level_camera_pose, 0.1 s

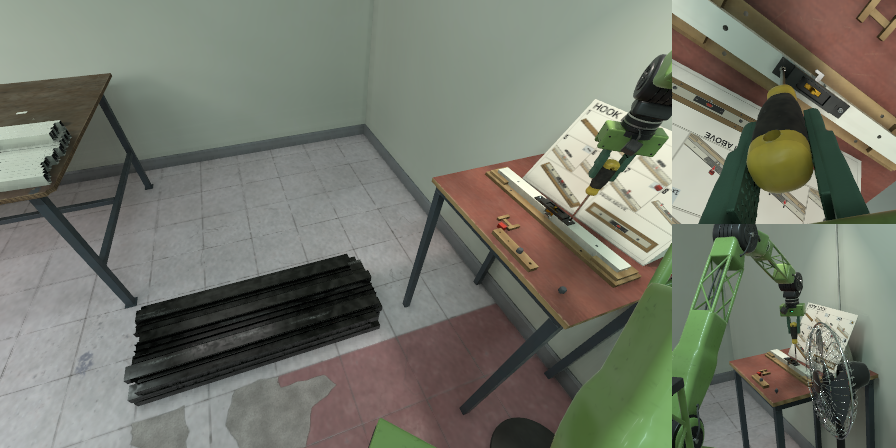R 682 480 647, 0 100 0, -93 0 37, 31. Camera 1519, 0 71 71, 100 0 0
R670620412500600500407500537031

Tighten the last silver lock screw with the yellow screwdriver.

R671621411500600500426500567000
